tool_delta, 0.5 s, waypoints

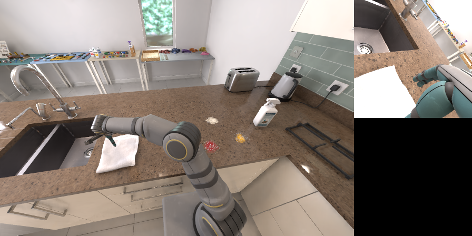R -339 504 385, 0 100 -1, -53 1 85, 81, tips 13 -11 103, 18 89 104, 3 90 106. Base. Head -9 43. Camera 619, 0 68 73, 100 0 0

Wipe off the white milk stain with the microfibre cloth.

R491495598500500500500t500500500i500500500m500500500 B500500500
